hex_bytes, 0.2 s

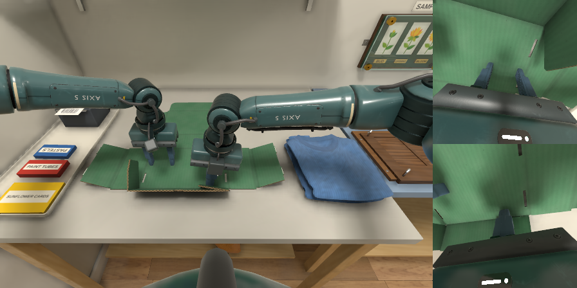R -16 413 320, -16 99 1, 99 16 -1, 0. L -158 418 395, 0 100 0, -100 0 0, 50. Base. Head 0 42. Camera 433, 0 67 74, 100 0 0

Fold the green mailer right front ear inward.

96F84E7C37F37FA7F3FDA7FF7FE8048008008008C6800800800800800
